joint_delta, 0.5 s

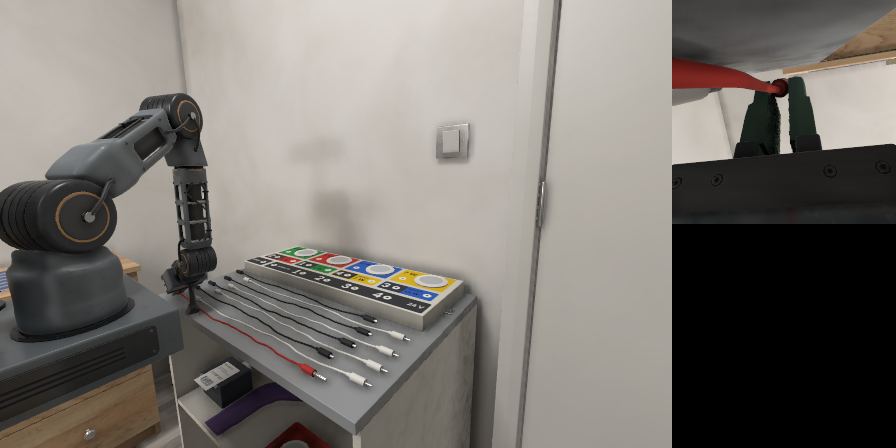R joints -25 48 133 115 56 -2, 316 273 812, -1 82 -57, -100 -1 0, 11. Torso joints 512. Base. Camera -15 -639 1140, 74 65 -18, 66 -75 -3

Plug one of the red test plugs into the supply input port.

R445266548402383714489 B500500500
